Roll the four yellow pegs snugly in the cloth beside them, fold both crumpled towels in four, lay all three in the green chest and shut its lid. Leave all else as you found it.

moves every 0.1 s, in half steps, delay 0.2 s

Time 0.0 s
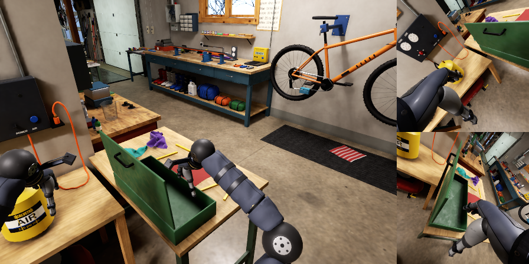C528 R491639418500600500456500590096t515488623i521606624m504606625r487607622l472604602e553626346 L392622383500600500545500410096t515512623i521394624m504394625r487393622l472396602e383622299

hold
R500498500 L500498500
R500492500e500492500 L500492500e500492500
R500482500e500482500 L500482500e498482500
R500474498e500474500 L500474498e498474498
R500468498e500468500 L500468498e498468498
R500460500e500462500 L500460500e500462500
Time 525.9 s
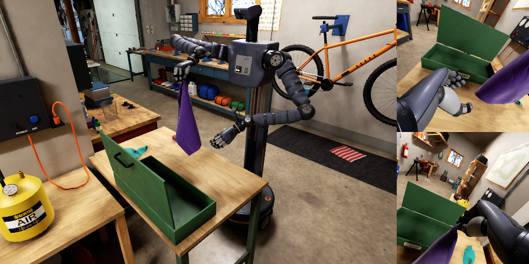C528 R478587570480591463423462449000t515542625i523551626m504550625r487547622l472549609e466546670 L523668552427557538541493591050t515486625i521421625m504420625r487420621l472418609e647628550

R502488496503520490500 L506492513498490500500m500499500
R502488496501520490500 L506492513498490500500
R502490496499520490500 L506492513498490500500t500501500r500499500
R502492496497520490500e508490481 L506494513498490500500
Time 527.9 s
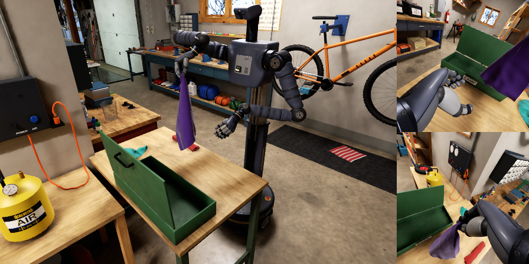C528 R479578566493594466403501523000t516542625i523552626m504550625r487547622l472549609e475538650 L528661565419558506506500600056t515488625i521418625m504418625r487417621l472415609e648642575

R500498498499508494500 L501498506500496500500
R500498500500504498500
R500500500
hold
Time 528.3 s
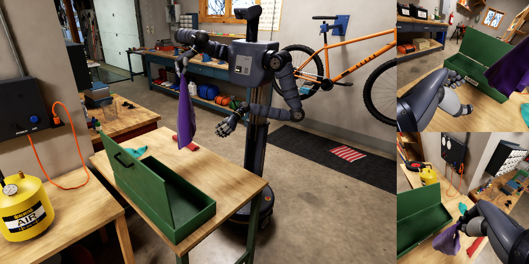C528 R479578566495594466404505529000t516542625i523552626m504550625r487547622l472549609e476537649 L528660566418558503503500600057t515489625i521418625m504417625r487417621l472415609e647643578

hold
hold
hold
hold
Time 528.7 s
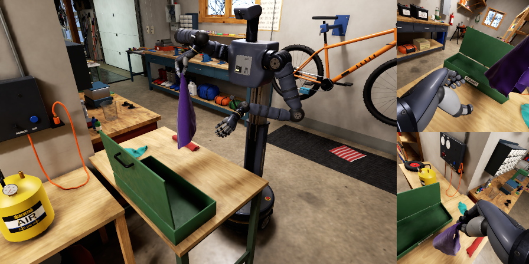C528 R479578566495594466404505529000t516542625i523552626m504550625r487547622l472549609e476537649 L528660566418558503503500600057t515489625i521418625m504417625r487417621l472415609e647643578

hold
hold
hold
hold
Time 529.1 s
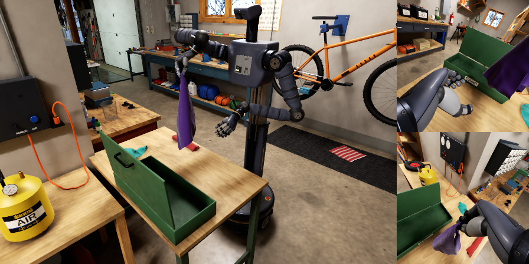C528 R479578566495594466404505529000t516542625i523552626m504550625r487547622l472549609e476537649 L528660566418558503503500600057t515489625i521418625m504417625r487417621l472415609e647643578

hold
hold
hold
hold
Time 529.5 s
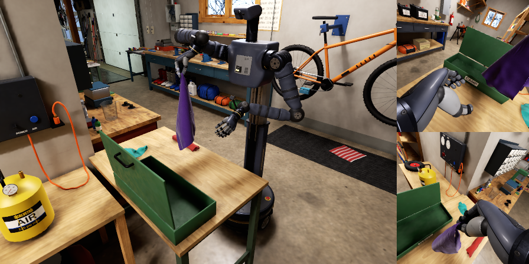C528 R479578566495594466404505529000t516542625i523552626m504550625r487547622l472549609e476537649 L528660566418558503503500600057t515489625i521418625m504417625r487417621l472415609e647643578

R502496500 L500498502500498502500
R504494498500502500500 L500494502498496504500
R506488495e511484493 L498488504497492506500
R507484493500504500500e515476492 L499484506497486508500t501499500i500501500m500501500
R509480491e519476490 L499480508497484510500
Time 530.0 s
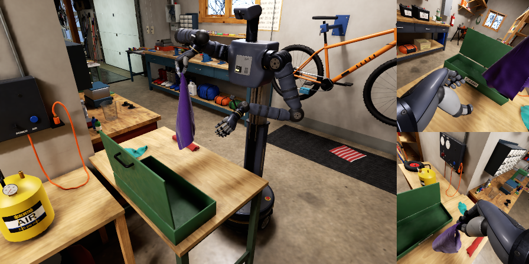C528 R480577565494594466405505530000t516542625i523552626m504550625r487547622l472549609e477535648 L528659566417555499500501600057t515489625i521418625m504417625r487417621l472415609e647644580

R511482491500504500500e519478490 L499478506497484512500t500499500r500501500l500501500
R511480491500504500500e517482488 L499478506497482512500
R511480489500504500500e517486486 L497478506497482512500
R509480489500504500500 L497480506495482513500t500495500i500503500m500502500
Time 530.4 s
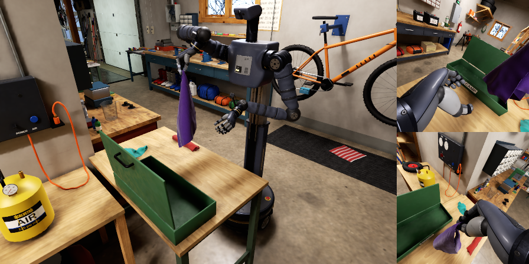C528 R482572563493594466406505533000t516542625i523552626m504550625r487547622l472549609e481531646 L528654567413548488487503599056t515488625i521418625m504418625r487418621l472416609e644647588

R509480491500504500500 L497478506495482513500t500499500i500501500m500501500r500501500l500501500
R511480491500504500500 L497478506497482512500t500495500i500503500m500502500
R511478491500504500500e521482488 L497478506497482512500t500501500i500499500m500501500
R509478489498504500500e521480490 L497480506495482513500
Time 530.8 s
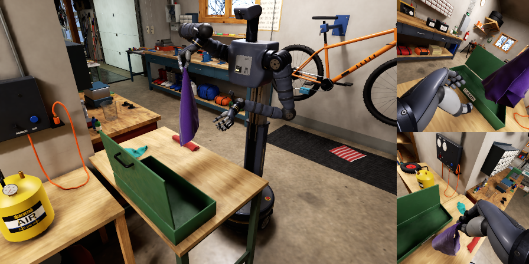C528 R484568561492594467407505536000t516542625i523552626m504549625r487547622l472549609e484529643 L527649568412540475474503596051t515486625i521420625m504419625r487418621l472417610e640649596

R509480489498504500500 L497480506495484513500i500499500r500501500
R511482489500504500500 L497478508497484512500
R511480489500506500500e525482487 L497478506497482512500t500499500i500501500m500501500l500501500
R509480491 L497480506495482513500t500499500
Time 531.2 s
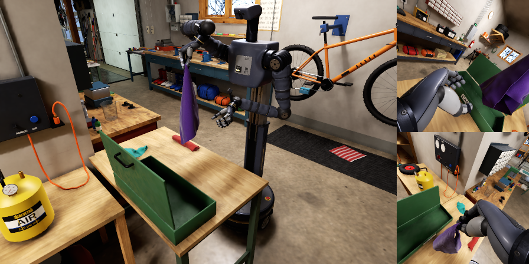C528 R486563558491594466408505539000t516542625i523552626m504549625r487547622l472549609e489526640 L526643569413529461460503591052t515487625i521420625m504420625r487419621l472417610e635650603

R509480491500504500500 L497478506495482513500r500501500
R511480491500504500500 L497478506497482512500i500501500
R511480491500504500500e525484487 L495478507497482512500t500499500r500501500l500501500
R509480489500504500500e527484489 L495478507495484511500i500501500m500501500
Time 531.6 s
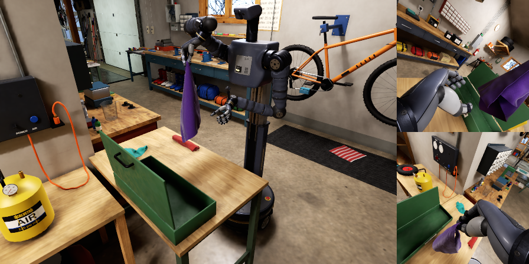C528 R488559556490594467409505542000t516542625i523552626m504549625r487547622l472549609e493523638 L526638570417520448447501585050t515486625i521421625m504421625r487420621l472418610e629651609

R511478489500504500500e525488487 L496478504495484513500r500501500e467502508
R511480491500506500500e523490487 L496478504497482512500i500501500e463502494
R509480489e525488487 L496478504497482512500r500501500l500501500e458500486
R509482489500504500500 L494480505497484510500t500499500e460500486
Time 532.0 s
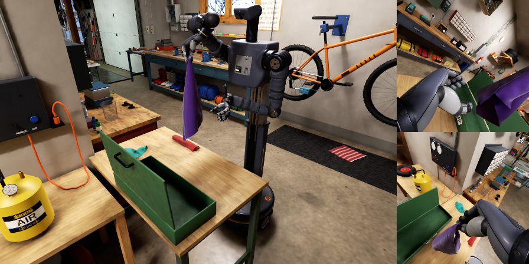C528 R490555554489594467411505545000t516542625i523552626m504549625r487547622l472549609e499520635 L525634571422512439438498578049t515485625i521421625m504421625r487421622l472419609e621651611

R507484491 L494484505497486510500e465500492
R506488495500502500500 L496488504497490506500e473500491
R504492498 L498492502498494504500e483500488
Le491500491
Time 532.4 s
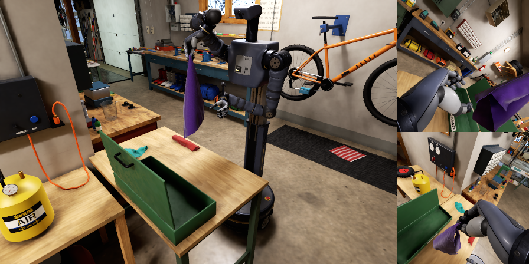C528 R492552552488594468412505547000t516542625i523552626m504549625r487547622l472549609e503519633 L524630571429505430430496571048t515484625i521422625m504422625r487421622l472420609e614651608

R502498500 L500498500
hold
hold
hold
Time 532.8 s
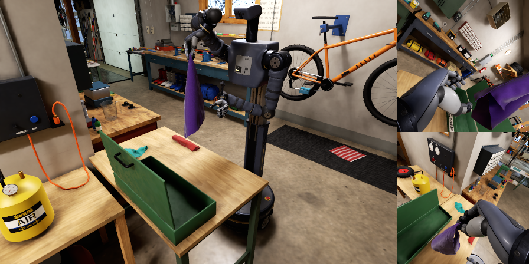C528 R492551552488594468412505547000t516542625i523552626m504549625r487547622l472549609e503519633 L524629571429505430430495571048t515484625i521422625m504422625r487421622l472420609e613651607

R500500500
R500500500500502500500
hold
hold
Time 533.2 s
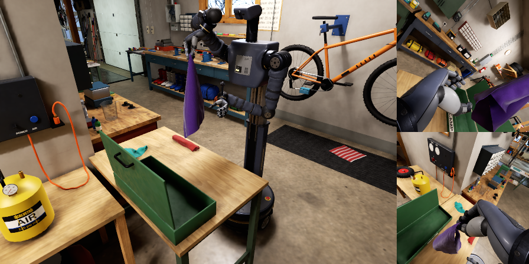C528 R492551552488594468412505547000t516542625i523552626m504549625r487547622l472549609e503519632 L524629571429505430430495571048t515484625i521422625m504422625r487421622l472420609e613651607

hold
hold
hold
hold
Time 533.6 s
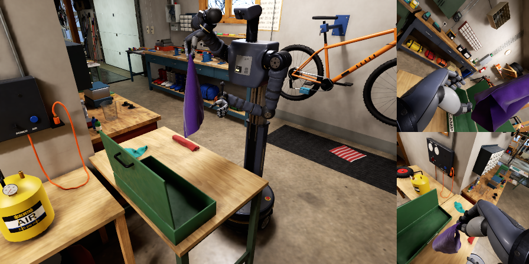C528 R492551552488594468412505547000t516542625i523552626m504549625r487547622l472549609e503519632 L524629571429505430430495571048t515484625i521422625m504422625r487421622l472420609e613651607

hold
hold
hold
hold
